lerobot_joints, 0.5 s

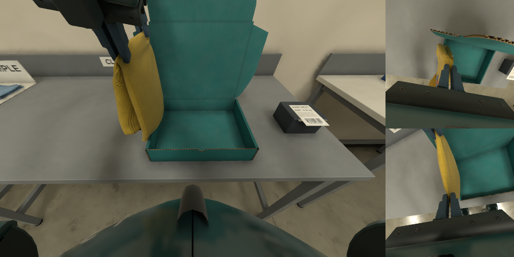R joints 144 -1 -94 87 -64 79 90, 367 125 308, 48 15 -86, 1 -99 -16, 6. L joints 122 20 -89 59 -69 107 -136, 530 127 314, 10 -10 -99, 1 -100 10, 6. Torso joints 290. Base. Head 0 45. Camera 111 -1 380, 71 0 -71, 0 -100 0
{"right_j1.pos": 144.4, "right_j2.pos": -1.0, "right_j3.pos": -94.0, "right_j4.pos": 87.1, "right_j5.pos": -64.2, "right_j6.pos": 78.9, "right_j7.pos": 90.4, "right_grip.pos": 6, "left_j1.pos": 122.3, "left_j2.pos": 20.5, "left_j3.pos": -89.1, "left_j4.pos": 58.9, "left_j5.pos": -68.9, "left_j6.pos": 107.3, "left_j7.pos": -135.8, "left_grip.pos": 5, "t1.pos": 289.8, "forward.pos": 0.0, "left.pos": 0.0, "turn_left.pos": 0.0, "pan.pos": 0.0, "tilt.pos": 45.1}

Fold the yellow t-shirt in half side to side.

{"right_j1.pos": 144.4, "right_j2.pos": -1.1, "right_j3.pos": -94.0, "right_j4.pos": 87.0, "right_j5.pos": -64.1, "right_j6.pos": 78.9, "right_j7.pos": 90.4, "right_grip.pos": 5, "left_j1.pos": 122.3, "left_j2.pos": 20.5, "left_j3.pos": -89.1, "left_j4.pos": 58.8, "left_j5.pos": -69.0, "left_j6.pos": 107.2, "left_j7.pos": -136.0, "left_grip.pos": 5, "t1.pos": 289.9, "forward.pos": -3.7, "left.pos": -39.8, "turn_left.pos": 0.0, "pan.pos": -0.1, "tilt.pos": 45.1}
